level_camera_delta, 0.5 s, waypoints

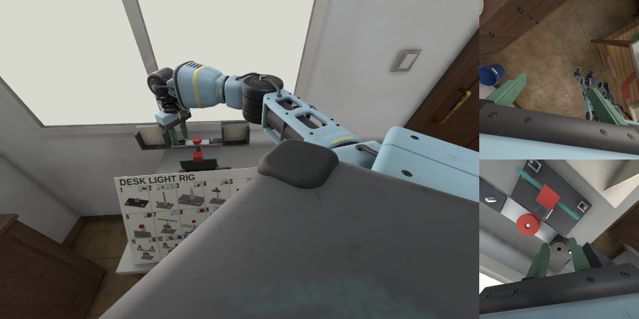R -227 391 538, 0 100 1, -57 1 -82, 34. L -560 226 -228, 0 100 0, 66 0 75, 110. Base. Head -49 43. Camera 1441, 0 68 73, 100 0 0

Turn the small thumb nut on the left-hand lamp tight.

R500500500500502500482 L500500500 B500500500 E500500
